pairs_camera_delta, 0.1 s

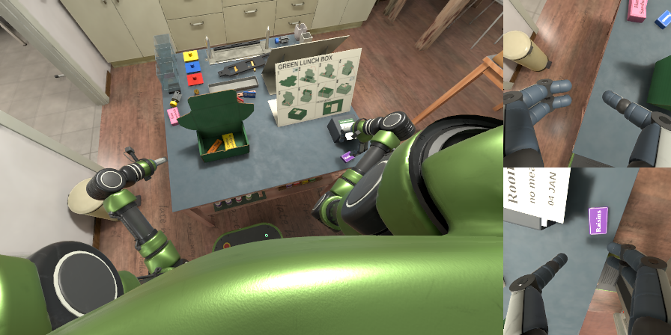R 429 -96 824, -1 40 91, 52 78 -34, 58, tips 0 -38 145, 12 37 147, -12 37 147. L -406 -8 746, -28 -11 95, 88 -43 21, 40, tips 0 29 130, 12 -28 131, -12 -28 131. Base. Camera 821, 0 -41 -91

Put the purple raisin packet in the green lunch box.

R: position x=+41 y=+4 z=+2 rotation rx=-0.1 ry=+1.2 rz=+1.6 grip=+1 thumb thumb_x=+0 thumb_y=+0 thumb_z=+0 | L: position x=+0 y=+0 z=+0 grip=-1 thumb thumb_x=+0 thumb_y=+1 thumb_z=-1 index index_x=+0 index_y=+0 index_z=+0 middle middle_x=+0 middle_y=+0 middle_z=+0 | base forward=+0 left=+0 turn_left=+0.0
